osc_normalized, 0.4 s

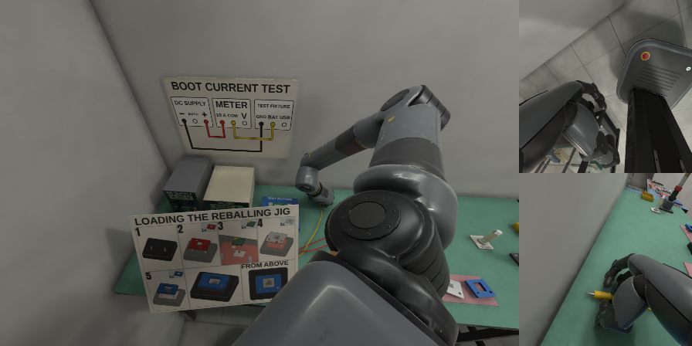R 316 -596 779, 30 -20 -93, -79 -60 -13, 10, tips 17 27 108, 26 65 108, 6 44 75, -13 40 67. L 102 226 724, -65 -65 -39, 0 -52 85, 29, tips 17 -15 108, 27 -77 109, 6 -44 75, -13 -40 67. Base. Head -43 45. Camera 109 -55 1447, 52 -49 -70, -68 -73 0

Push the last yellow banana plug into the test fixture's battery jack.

[0.000, 0.000, -0.010, 0.000, 0.000, 0.000, 0.93, 0.001, 0.028, -0.001, -0.001, -0.042, -0.003, 0.000, 0.000, 0.000, 0.000, 0.000, 0.000, 0.000, 0.000, 0.000, 0.000, 0.000, 0.000, 0.40, 0.000, 0.000, 0.000, 0.000, 0.000, 0.000, 0.000, 0.000, 0.000, 0.000, 0.000, 0.000, 0.000, 0.000, 0.000, 0.000, 0.000]
